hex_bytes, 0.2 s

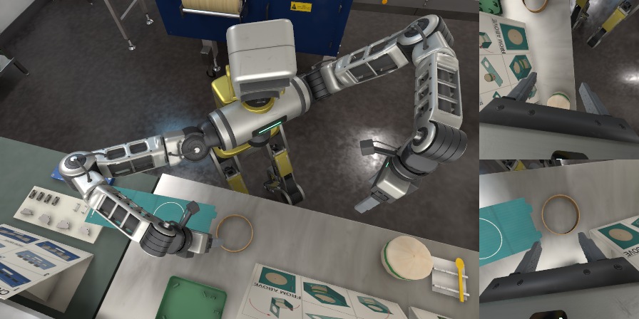R -156 780 160, 36 92 18, 91 -29 -29, 72. L 256 617 225, -25 97 -7, 58 21 79, 84. Base. Camera 1711, -7 88 47, 100 8 0

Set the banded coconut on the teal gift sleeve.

82F9EE94674984195563A6C48A68708A48486C9482800800800
